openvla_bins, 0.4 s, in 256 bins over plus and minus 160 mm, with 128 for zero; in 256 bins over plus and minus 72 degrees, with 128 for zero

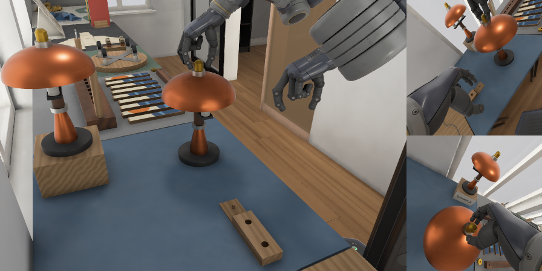R -11 -195 864, 0 86 51, -99 7 -12, 34, tips 14 23 124, 24 71 125, 6 71 125, -10 41 66, -21 39 60. L 218 -73 746, -1 86 51, 100 0 1, 55, tips 15 -12 124, 24 -82 126, 6 -82 126, -10 -40 66, -22 -39 59. Base. Camera 1348, 0 -86 -51

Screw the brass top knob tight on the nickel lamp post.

128 128 127 128 128 128 87 128 129 128 128 127 128 128 128 128 128 128 128 128 128 128 128 128 128 128 128 128 148 128 128 128 128 128 128 128 128 128 128 128 128 128 128 128 128 128 128
